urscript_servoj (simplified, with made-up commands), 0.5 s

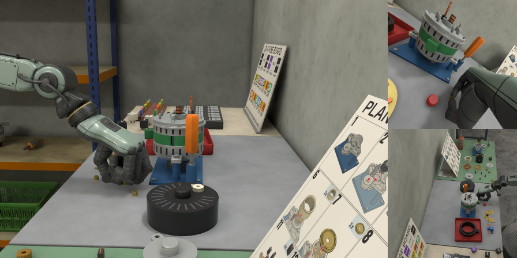R joints 32 -9 89 -6 -40 10, 453 -227 4, 4 -3 -100, 78 -62 5, 0, tips 23 42 129, 25 68 131, 8 52 77, -14 50 69. Torso joints 817. Base. Camera 238 -950 323, 45 86 -25, 89 -46 2
servoj([0.5570, -0.1596, 1.5547, -0.1110, -0.7058, 0.1753])
rq_move(255)
set_thumb([0.023, 0.042, 0.129])
set_index([0.025, 0.068, 0.131])
set_middle([0.008, 0.052, 0.077])
set_ring([-0.014, 0.050, 0.069])
set_torso([0.817])
set_base([0.000, 0.000, 0.0000])

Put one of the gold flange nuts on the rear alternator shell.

servoj([0.4929, -0.1079, 1.7462, -0.1380, -0.9548, 0.2201])
set_thumb([0.023, 0.046, 0.127])
set_index([0.025, 0.065, 0.129])
set_middle([0.008, 0.053, 0.078])
set_ring([-0.014, 0.051, 0.069])
set_base([0.000, 0.000, 0.0002])
